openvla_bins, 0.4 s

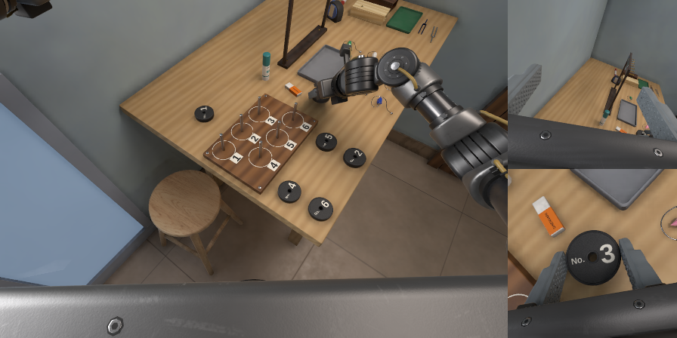R 211 -237 793, -18 -12 98, 96 -24 15, 60. L -261 -310 359, 36 -76 54, 93 28 -24, 110. Camera 606, 0 -51 -86

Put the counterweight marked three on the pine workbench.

127 136 141 128 128 128 111 128 128 128 128 128 128 255
